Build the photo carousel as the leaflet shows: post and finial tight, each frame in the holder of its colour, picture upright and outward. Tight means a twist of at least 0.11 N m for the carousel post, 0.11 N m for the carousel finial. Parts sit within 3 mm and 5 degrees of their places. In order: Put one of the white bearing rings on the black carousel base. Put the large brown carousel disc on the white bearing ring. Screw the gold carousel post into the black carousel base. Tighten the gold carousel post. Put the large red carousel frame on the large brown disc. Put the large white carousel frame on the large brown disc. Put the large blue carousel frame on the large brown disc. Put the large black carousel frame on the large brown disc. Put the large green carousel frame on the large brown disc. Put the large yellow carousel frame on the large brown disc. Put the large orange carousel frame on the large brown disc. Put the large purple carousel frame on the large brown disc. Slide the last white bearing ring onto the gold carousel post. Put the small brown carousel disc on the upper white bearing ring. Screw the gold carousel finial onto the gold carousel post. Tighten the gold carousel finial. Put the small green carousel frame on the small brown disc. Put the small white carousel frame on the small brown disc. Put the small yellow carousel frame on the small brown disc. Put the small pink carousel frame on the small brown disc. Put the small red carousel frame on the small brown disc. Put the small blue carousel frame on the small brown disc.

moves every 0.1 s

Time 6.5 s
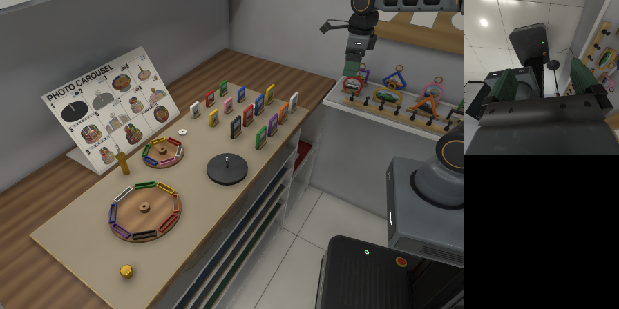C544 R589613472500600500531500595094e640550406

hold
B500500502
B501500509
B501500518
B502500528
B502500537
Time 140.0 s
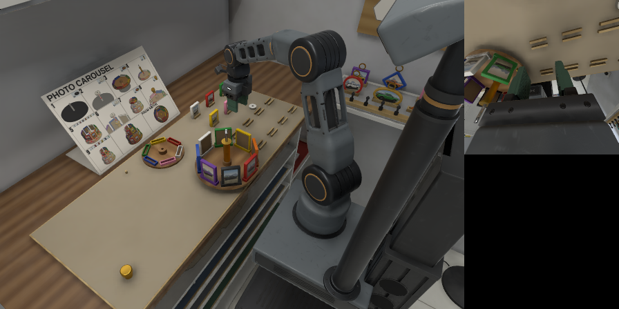C544 R503656483500600499560501580046e545576414

R521524557
R521525558
R521525558
R521525558
R520525555
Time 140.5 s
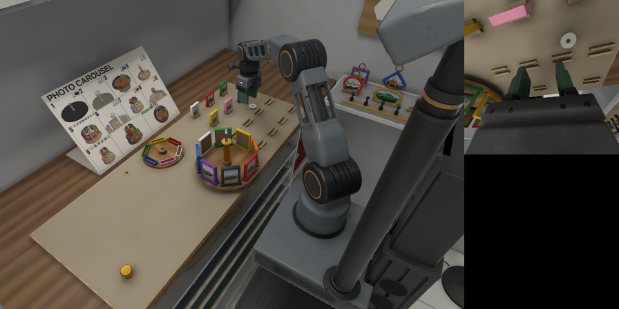C544 R514668513500600499560501580046e542590436

R517526546
R513527536
R507524521
R503519510
R500511503
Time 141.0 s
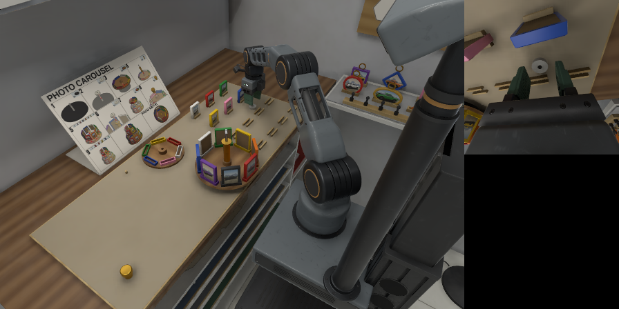C544 R519679526500600500560500580046e542604449

hold
hold
R500500500
R500501499
R501507496
R502512493
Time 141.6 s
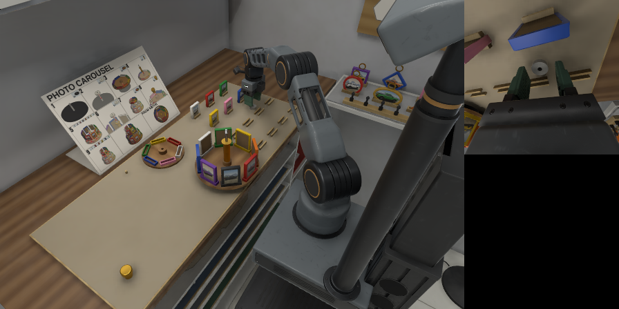C544 R518681525500600500560500580046e542604449

R502514495
R501512498500500500475
R500508500
hold
hold
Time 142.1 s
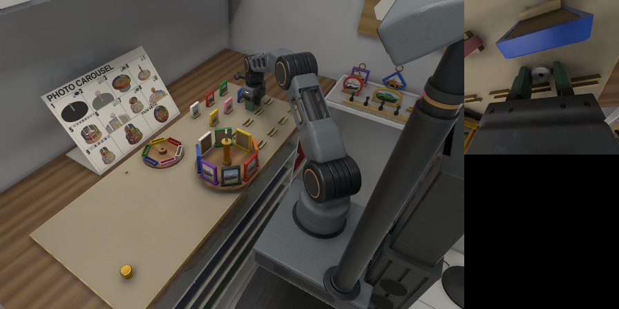C544 R519686524500600500560500580035e542604449

hold
hold
R500498499
R500492499
R499485498500500500490
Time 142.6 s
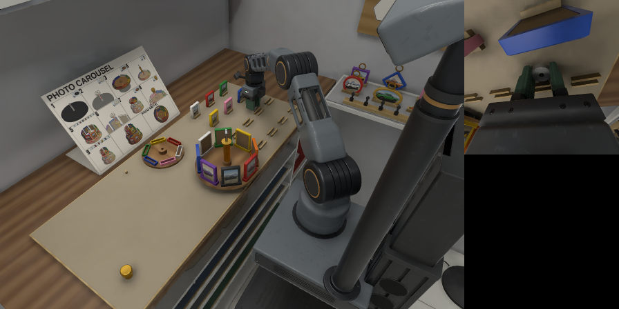C544 R519685524500600500560500580028e542604449

R498476493
R495469484
R491469468
R486471454
R484472445
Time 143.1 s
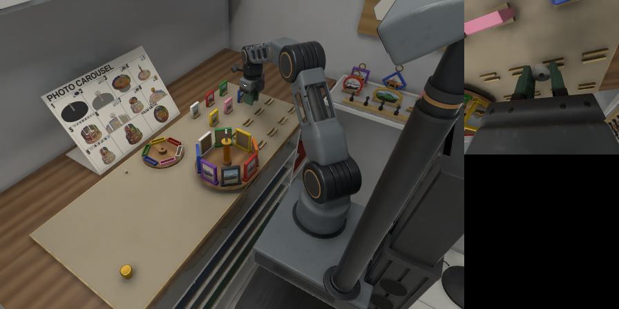C544 R516671511500600501560500580028e543591437

R484472443
R483473441
R483473440
R483473442
R483473442
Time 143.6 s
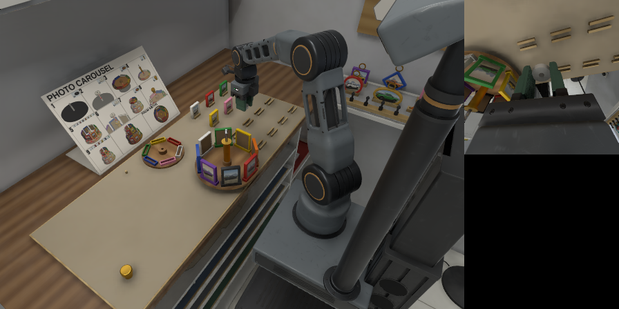C544 R507656481500600501560499580028e546575413

R483473441
R483473442
R483472442
R483473441
R484475444
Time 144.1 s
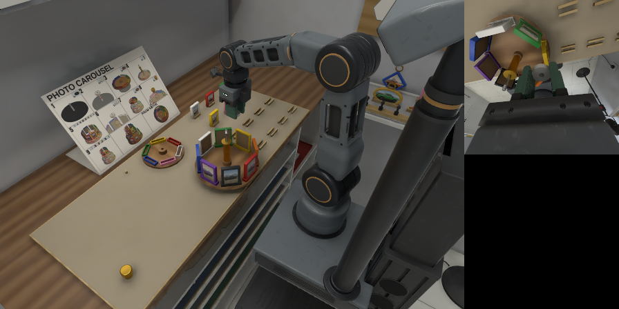C544 R499643451500600501560499580028e556570393

R484479448
R487490458
R491500468
R495510482
R497514492
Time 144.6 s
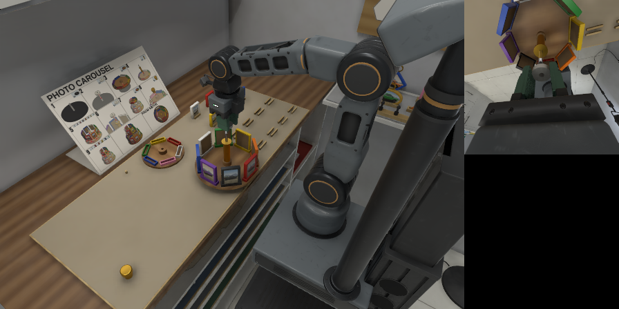C544 R494639431500600501560499580028e563569386

R499511498499500500500
hold
R500500500
hold
hold
R499500503
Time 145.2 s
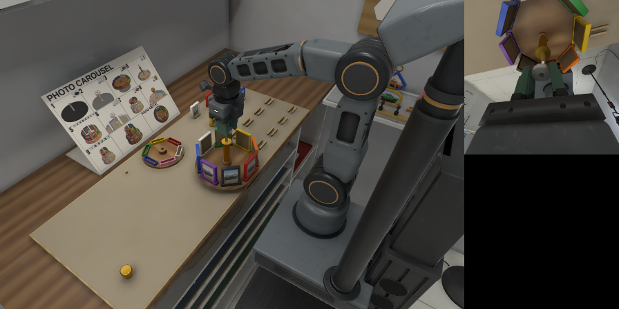C544 R494642431500600500560500580028e562569387

R498500505
R498501505
R499503503
R500505501
R500506500
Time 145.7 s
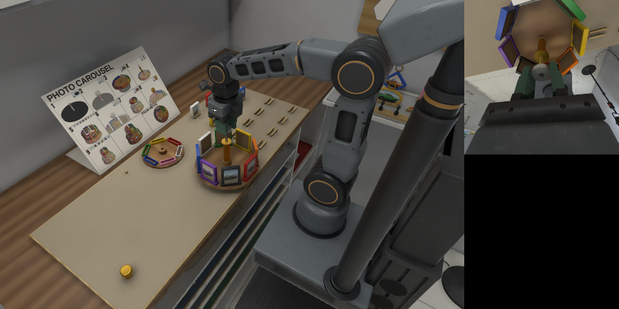C544 R493643432500600500560500580028e560569388

R500506500
R500505500
R500506500
R500506500
R500506500
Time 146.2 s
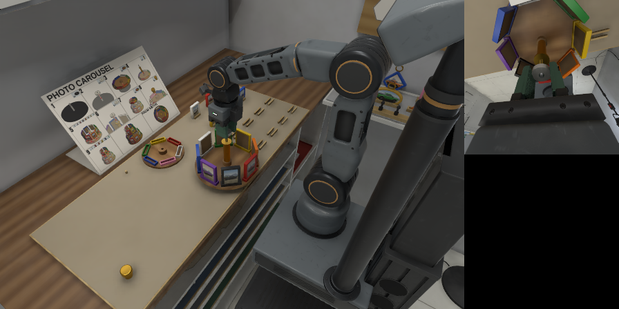C544 R493646432500600500560500580028e560569388

R500506500
R500506500
R500506500
R500506500
R500506500
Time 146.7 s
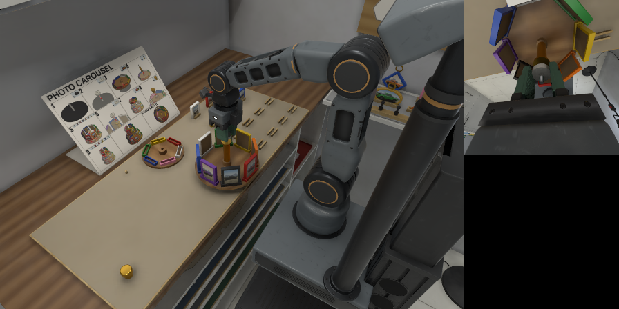C544 R493649433500600500560500580028e559569389

R500505500
R500505500
R500506500
R500506500
R500506500
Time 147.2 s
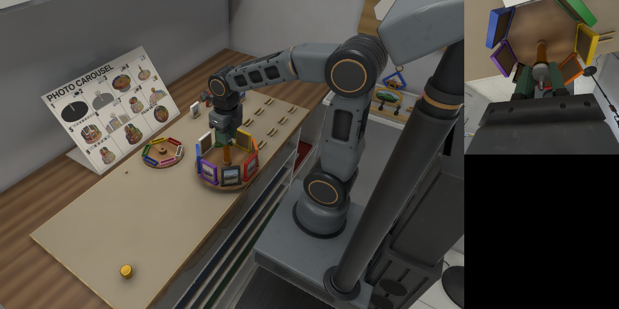C544 R493652432500600500560500580028e558569390

R500506500
R500504500
hold
R500501500
hold
R500501500500500500517
hold
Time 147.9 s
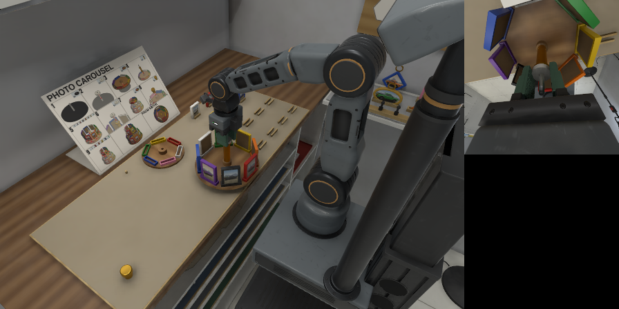C544 R493654433500600500560500580028e557569390

hold
hold
hold
R500495500
R500489500
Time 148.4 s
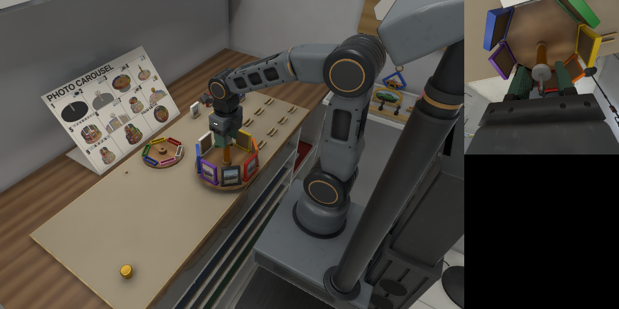C544 R493653432500600500560500580045e557569390

R500479500
R500471500
R497468502
R492473503
R484487506
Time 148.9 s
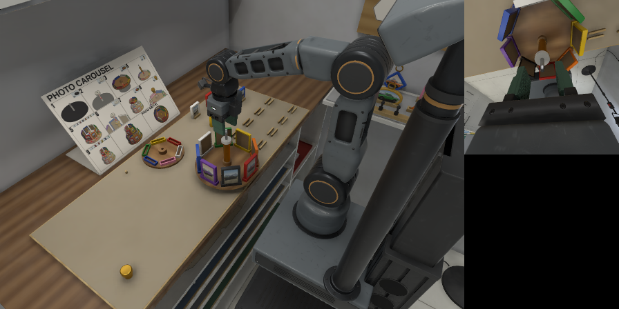C544 R492640433500600500560500580045e560569388

R475502509
R466516512
R458524515
R453529517
R450531518
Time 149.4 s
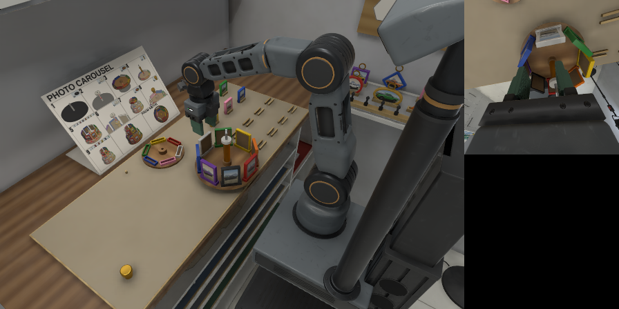C544 R473647439500600500560500580045e542572398

R449531518
R449531518
R449531518
R450531518
R455531516
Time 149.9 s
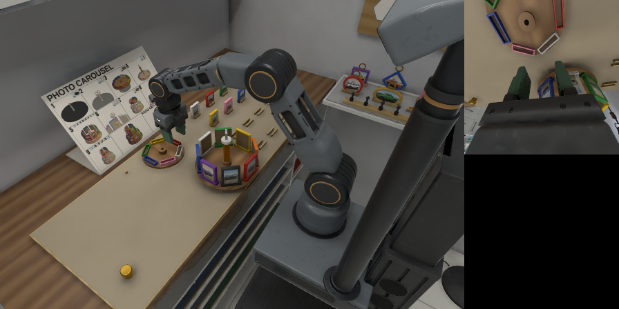C544 R447663448501600500560500580045e517587410

R464531513
R477528509
R488522505
R496513501
R499505500
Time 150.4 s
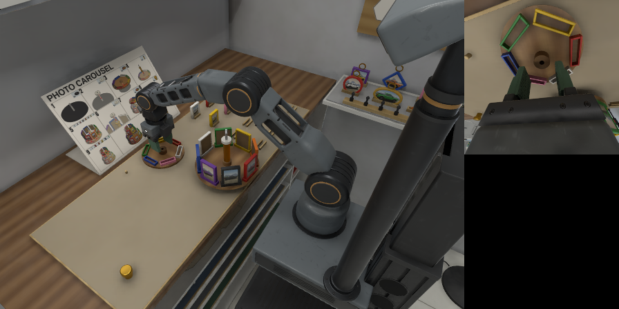C544 R436676452500600500560500580045e507599415

hold
hold
R499508503
R498515505
R498519504
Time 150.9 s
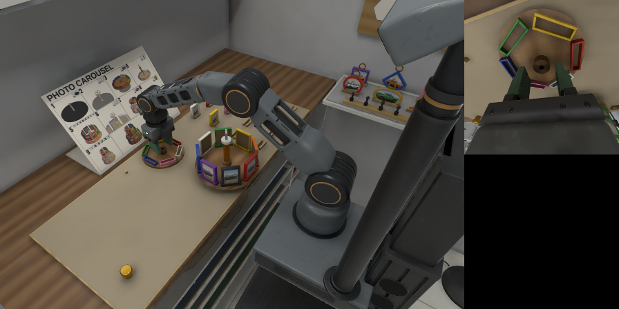C544 R435679453500600500560500580045e506601416

R499516502500500500473
R500510500
hold
hold
hold
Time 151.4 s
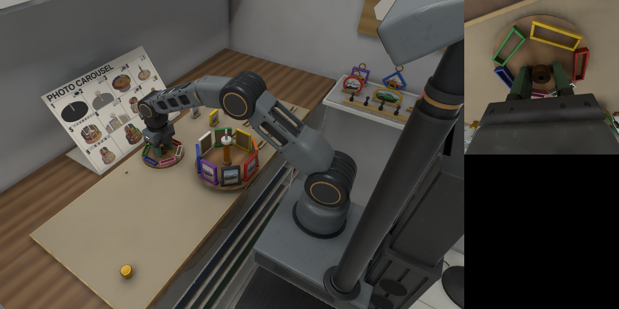C544 R435684453500600500560500580035e504603417

hold
hold
hold
R500499500
R500493500
R501485500
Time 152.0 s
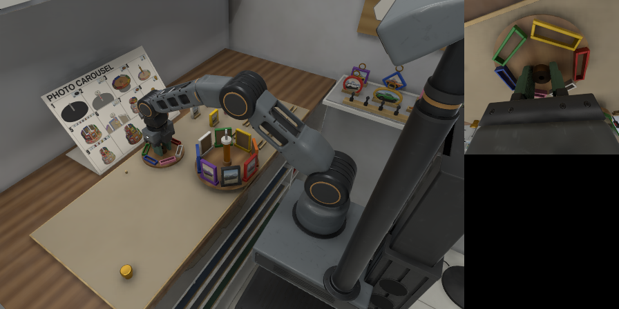C544 R435682453500600500560500580029e505603417

R504473499
R509464497
R519455493
R530451489
R538450486
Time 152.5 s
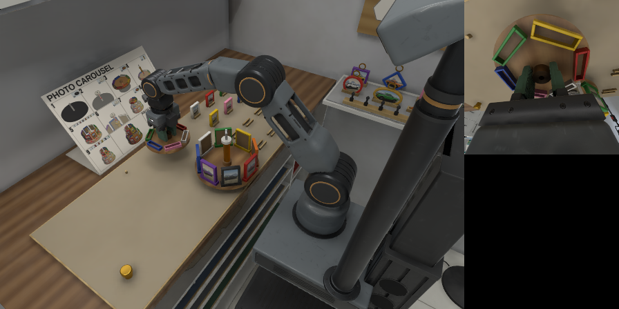C544 R445661450500600500560500580029e514591412

R541451484
R544455483
R548459482
R552463481
R554467480
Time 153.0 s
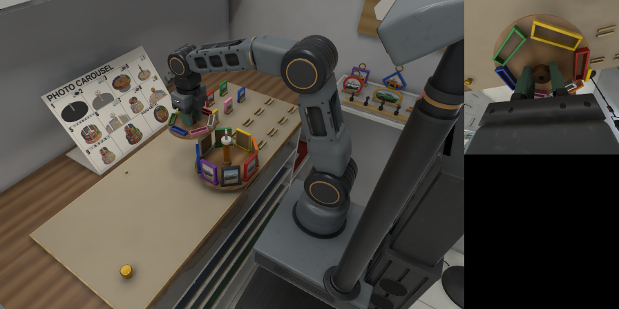C544 R469640441499600500560500580029e538574401

R554474480
R553481481
R545492483
R534503487
R520512493
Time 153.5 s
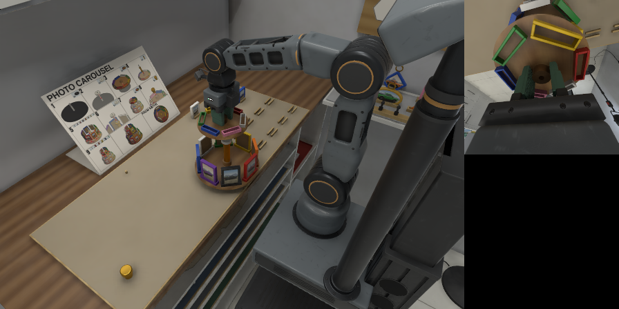C544 R492635433500600500560500580029e560569388

R510515497
R503510499
hold
hold
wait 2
R499501500
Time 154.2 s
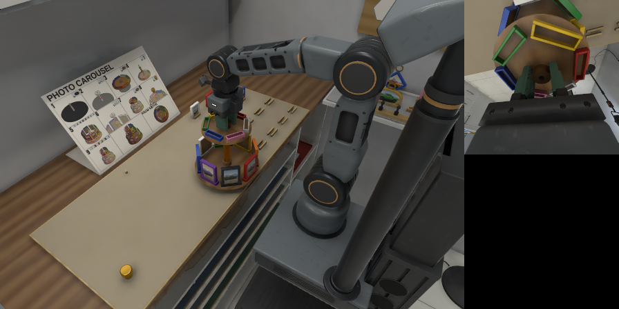C544 R493639433500600500560500580029e561569387

R499503500
R499505499
R500505499
R500505500
R500505501
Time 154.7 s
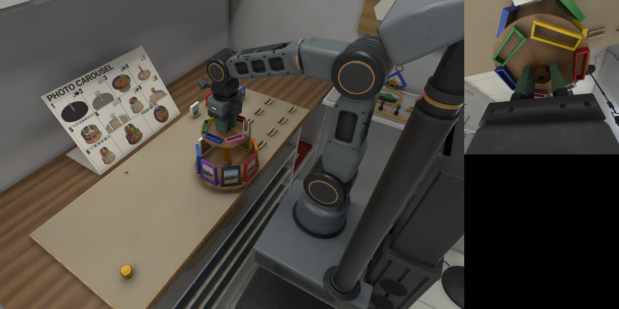C544 R493641433500600500560500580029e561569388

R500505500
R501506500
R500506500
R500505500
R500505500
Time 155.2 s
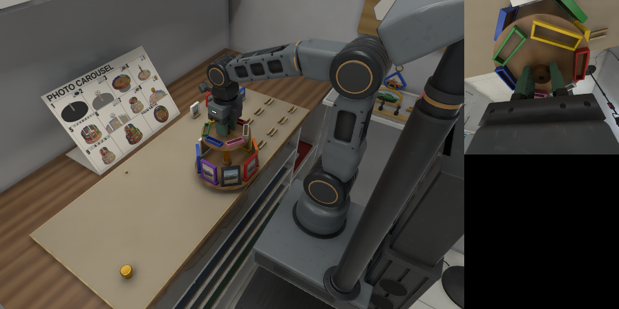C544 R493644433500600500560500580029e560569388

R500505500
R500506500
R500506500
R500506500
R500505500
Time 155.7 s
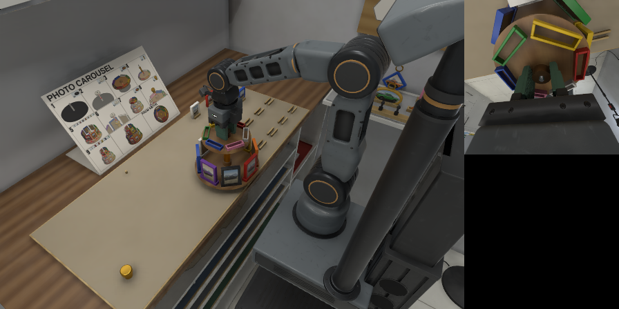C544 R493648433500600500560500580029e559569389

R500505500
R500505500
R501504500
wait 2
R500501500
R500500500
hold
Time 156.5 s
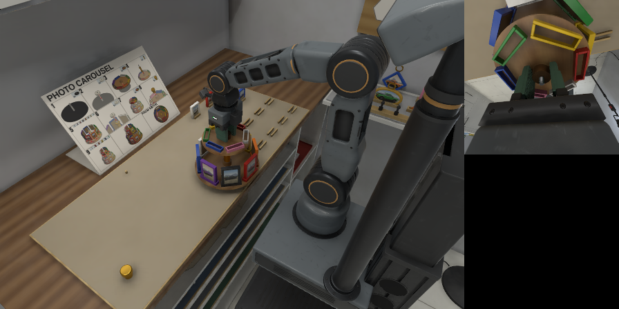C544 R493649433500600500560500580029e559569389

hold
hold
hold
R500500500500500500517
hold
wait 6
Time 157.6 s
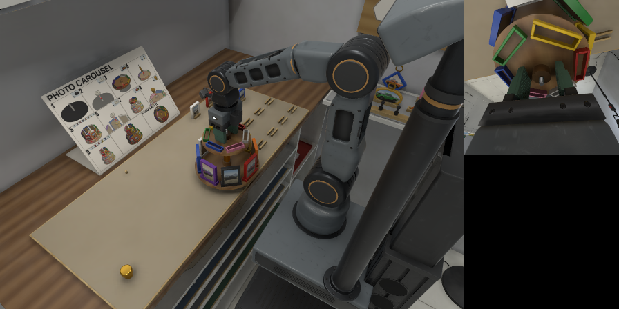C544 R493649433500600500560500580046e559569389

R500496500
R500489500
R499480499
R497472497
R493474490
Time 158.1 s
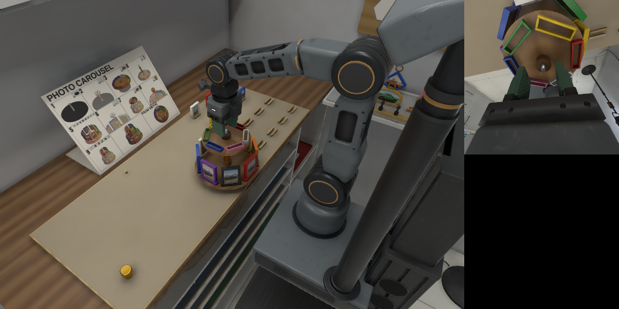C544 R492640432500600500560500580046e561569388

R487485480
R479499468
R472510458
R468516451
R465519447
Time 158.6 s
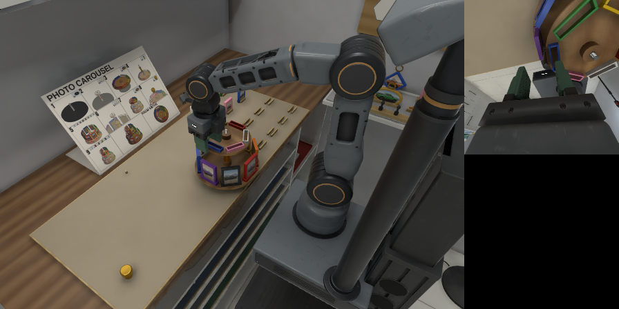C544 R480642412500600501560499580046e558569388

R465520447
R465521447
R465521446
R464521446
R464521446
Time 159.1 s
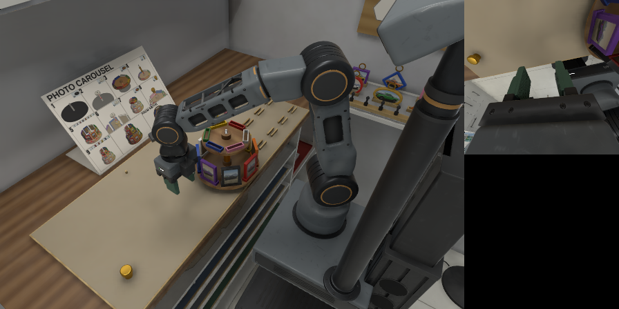C544 R462653384500600501560499580046e542572387

R464521446
R464522446
R464522447
R465521447
R464521446
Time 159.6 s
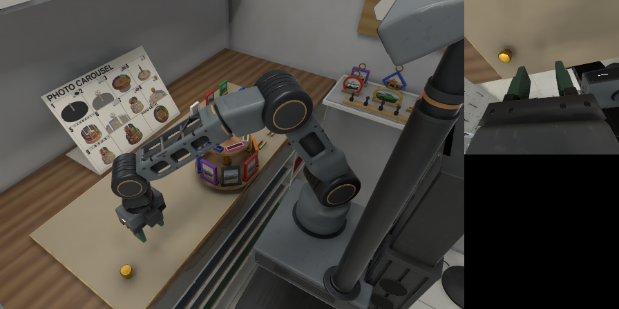C544 R444663356500600501560499580046e521581377

R467523450
R472524458
R480524471
R489522484
R496516494
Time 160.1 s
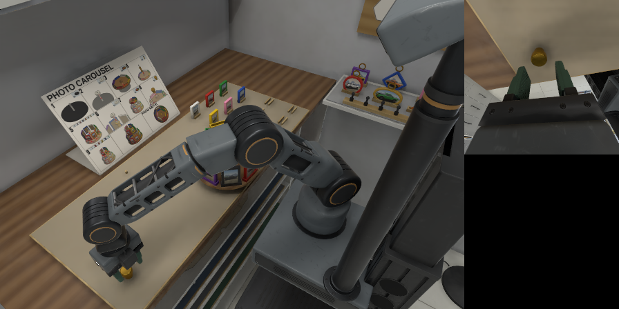C544 R433675340500600501560499580046e508594367

R499507499
R499502500
hold
R500500500
R499502502
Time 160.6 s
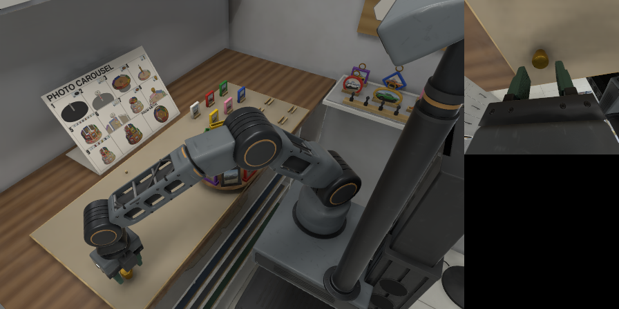C544 R433676339500600500560500580046e507595366

R496505504
R494509504
R494515504
R496516503
R499514502
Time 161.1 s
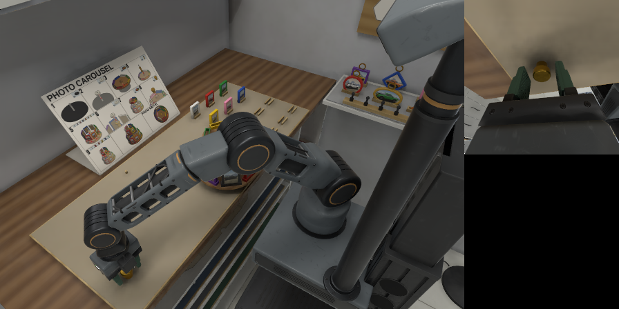C544 R431682341500600500560500580046e504598366

R500508500500500500473
R500504500
hold
hold
hold
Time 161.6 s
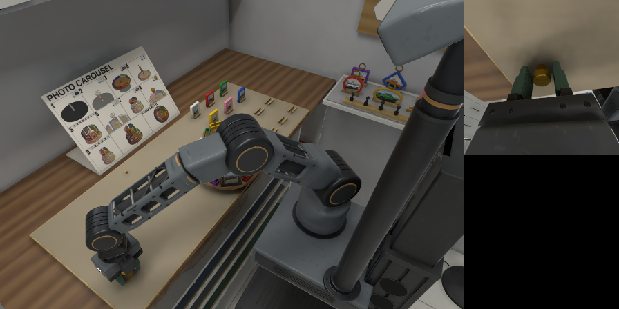C544 R431684341500600500560500580032e503599366

hold
hold
hold
R500496500
R500489500
R502480503500499500500
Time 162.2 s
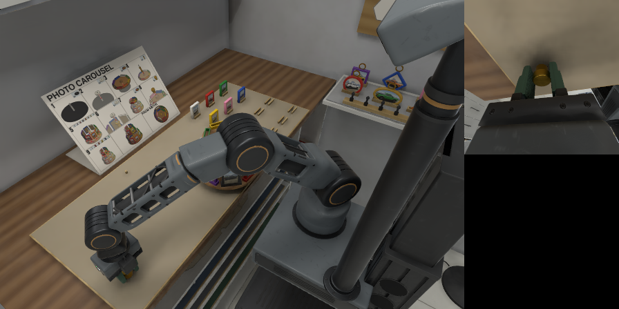C544 R431682341500600500560500580028e504599366

R506473509500496500500
R514470520500490500500
R523472533500484500500
R531474543500479500500
R534475549500476499500
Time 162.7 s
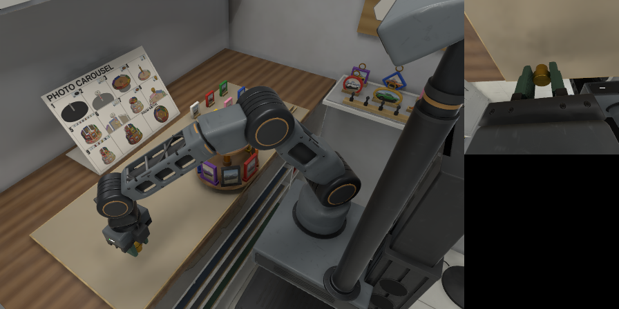C544 R439668354499600500542501591028e515586374

R535475550500475499500
R535476551500474500500
R536476552501474500500
R536476551501475499500
R535475551501475499500
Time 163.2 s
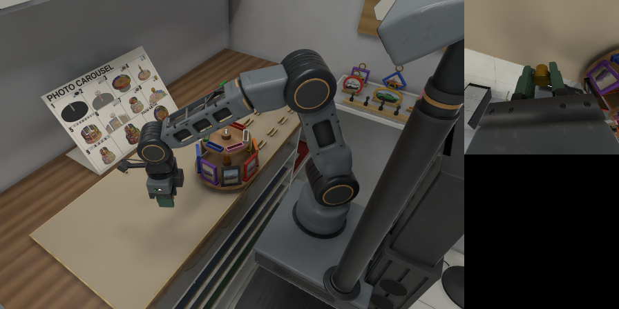C544 R457655380500600499498501600028e535574385

R536475551501475500500
R535475551501475500500
R535476551501475499500
R535476551501475499500
R535476551501475500500
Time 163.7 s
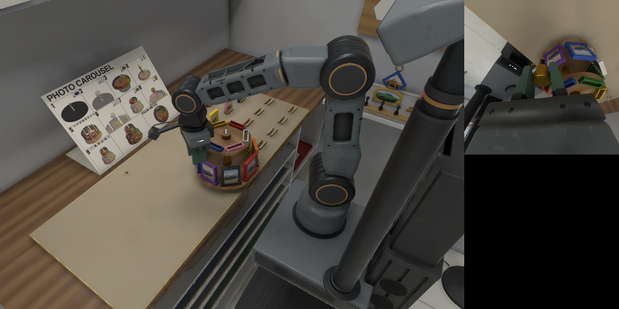C544 R475643407500600499454500589028e554570389

R535476550501475500500
R534477549501476499500
R529483542501479499500
R523492534500483499500
R516503524500488499500
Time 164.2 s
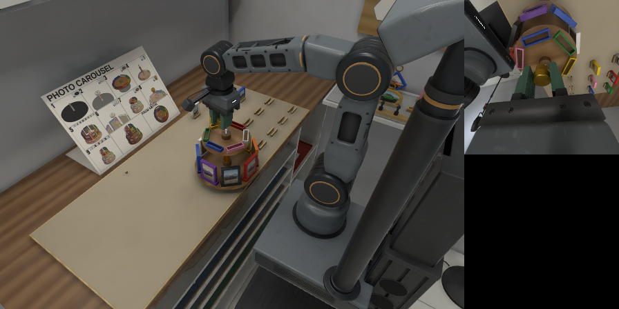C544 R491633429500600499424500565028e562569387

R508512513501494500500
R503513506
R501506502500499500500
R500501500
R500500500500500500500
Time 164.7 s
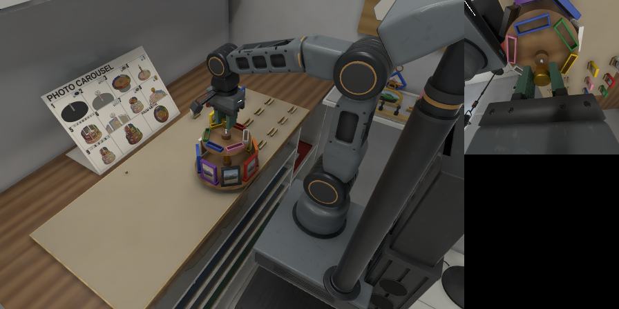C544 R493637433500600500420500560028e561569387

hold
R500501500
R499503499
R499505499
R499506499
R500506499
